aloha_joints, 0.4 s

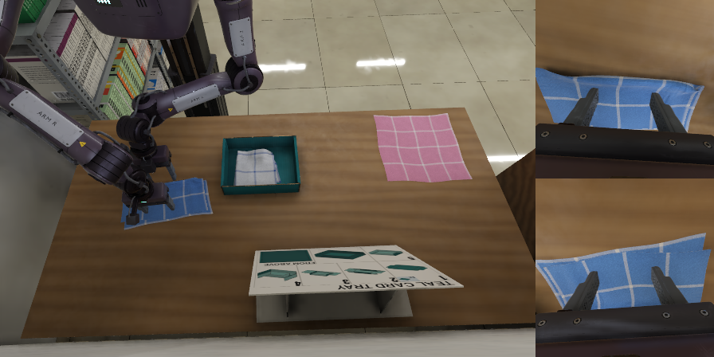R joints 73 2 -114 66 -61 -5 -36, 449 14 57, -2 0 -100, 23 -97 -1, 70. L joints 4 7 -62 94 50 -86 25, 345 -8 55, 16 5 -99, -23 97 2, 69. Torso joints 878. Base. Camera 742 401 871, -46 -7 -88, -11 99 -2
[0.065, 0.130, -1.083, 1.639, 0.872, -1.500, 0.441, 0.63, 1.272, 0.027, -1.997, 1.156, -1.066, -0.089, -0.632, 0.64, 0.878, 0.000, 0.000, 0.000]

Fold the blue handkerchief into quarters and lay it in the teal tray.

[0.065, 0.112, -1.073, 1.617, 0.889, -1.486, 0.467, 0.63, 1.272, 0.000, -2.011, 1.126, -1.072, -0.067, -0.679, 0.64, 0.878, 0.000, 0.000, 0.000]
